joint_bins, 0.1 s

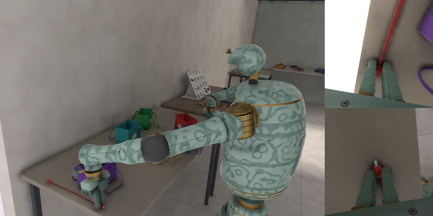R joints 92 79 -115 76 -112 69 -110, 405 -620 13, 1 -15 -99, -100 -4 0, 11. L joints 84 54 -100 60 -112 91 -20, 507 478 13, -15 0 -99, 2 -100 0, 11. Torso joints 304. Base. Camera -52 1084 688, 43 -85 -31, -88 -47 6

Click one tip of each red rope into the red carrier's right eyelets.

129 129 128 129 127 130 128 0 129 129 128 130 128 129 128 1 128 128 128 128
